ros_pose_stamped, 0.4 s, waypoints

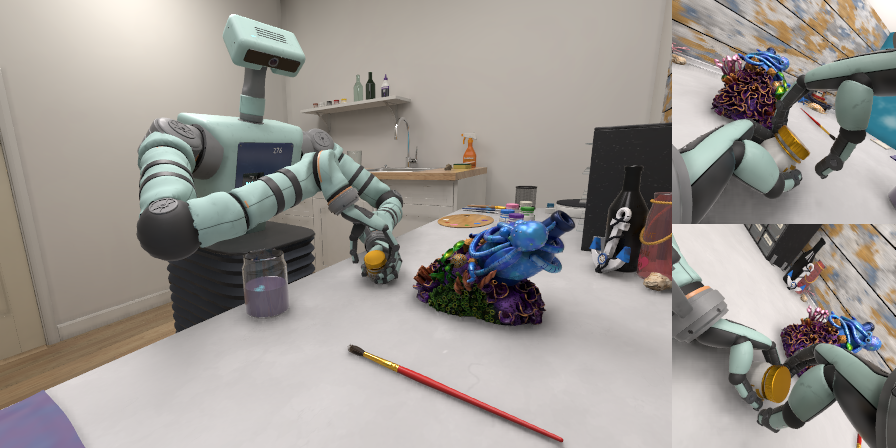R 503 -54 51, -1 -1 -100, 93 36 -1, 54, tips 12 6 104, 17 73 105, 4 73 105. L 504 -56 19, 0 -94 -35, -100 0 0, 17, tips 14 -24 102, 15 -57 104, 4 -52 104. Camera 847 -603 254, -61 77 -20, 79 61 -4
right_pose: {position: {x: 0.5034, y: -0.0544, z: 0.0508}, orientation: {x: 0.564, y: 0.826, z: -0.007, w: 0.001}}
right_gripper: {position: 0.0544}
right_thumb: {thumb_x: 0.0122, thumb_y: 0.0062, thumb_z: 0.1041}
right_index: {index_x: 0.0172, index_y: 0.0733, index_z: 0.1052}
right_middle: {middle_x: 0.0038, middle_y: 0.0730, middle_z: 0.1054}
left_pose: {position: {x: 0.5037, y: -0.0562, z: 0.0190}, orientation: {x: 0.581, y: -0.582, z: 0.402, w: 0.402}}
left_gripper: {position: 0.0175}
left_thumb: {thumb_x: 0.0136, thumb_y: -0.0242, thumb_z: 0.1024}
left_index: {index_x: 0.0154, index_y: -0.0568, index_z: 0.1044}
left_middle: {middle_x: 0.0035, middle_y: -0.0516, middle_z: 0.1039}

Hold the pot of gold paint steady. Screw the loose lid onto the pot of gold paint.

right_pose: {position: {x: 0.5027, y: -0.0557, z: 0.0501}, orientation: {x: 0.402, y: 0.916, z: 0.000, w: 0.001}}
right_gripper: {position: 0.0542}
right_thumb: {thumb_x: 0.0122, thumb_y: 0.0057, thumb_z: 0.1040}
right_index: {index_x: 0.0178, index_y: 0.0729, index_z: 0.1053}
right_middle: {middle_x: 0.0039, middle_y: 0.0734, middle_z: 0.1054}
left_pose: {position: {x: 0.5038, y: -0.0577, z: 0.0189}, orientation: {x: 0.581, y: -0.585, z: 0.400, w: 0.399}}
left_gripper: {position: 0.0024}
left_thumb: {thumb_x: 0.0162, thumb_y: -0.0503, thumb_z: 0.0924}
left_index: {index_x: 0.0164, index_y: -0.0350, index_z: 0.0975}
left_middle: {middle_x: 0.0039, middle_y: -0.0458, middle_z: 0.1014}
